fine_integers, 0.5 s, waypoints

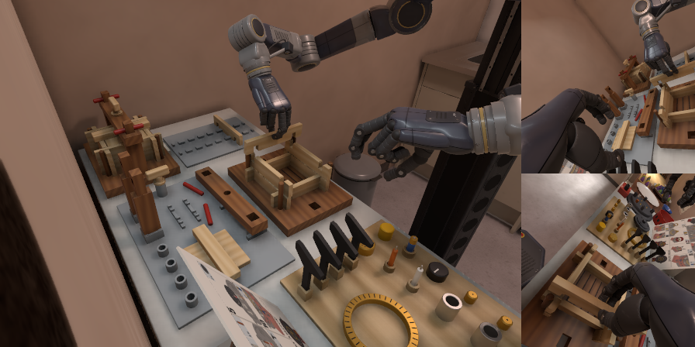R 498 -117 150, 2 -5 -100, -21 98 -5, 7, tips 14 36 124, 23 57 125, 6 58 125, -11 43 56, -22 42 51. L 463 206 255, 33 -34 -88, -61 63 -47, 46, tips 15 -16 124, 24 -78 125, 6 -78 125, -10 -40 66, -22 -39 60. Base. Camera 788 543 549, -29 -75 -59, -93 36 0
49820,-11660,15044,-3327,31132,-805,665,1377,3588,12403,2341,5713,12532,586,5792,12503,-1058,4256,5573,-2221,4217,5112,46305,20603,25518,-10826,26671,-6694,4646,1473,-1612,12425,2393,-7754,12537,613,-7763,12522,-964,-4024,6627,-2167,-3873,5962,0,0,0

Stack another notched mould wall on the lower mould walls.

49693,-11929,14344,-2768,31383,-237,0,1610,5501,11679,2164,4747,12152,537,4801,12025,-1080,4283,5542,-2165,4166,5144,46312,20602,25516,-10824,26671,-6687,4670,1479,-1590,12426,2388,-7737,12565,608,-7728,12523,-967,-4037,6550,-2144,-3921,5925,-10,-2,-1
